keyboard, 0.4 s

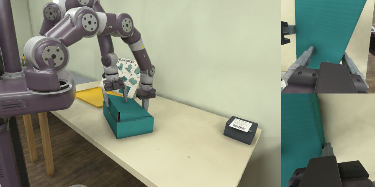R 45 384 870, 0 100 -1, 89 0 46, 0. L -110 334 846, 16 99 1, -88 15 -45, 94. Base. Camera 451, 2 32 95, 100 -5 0

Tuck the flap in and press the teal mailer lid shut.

L> w1
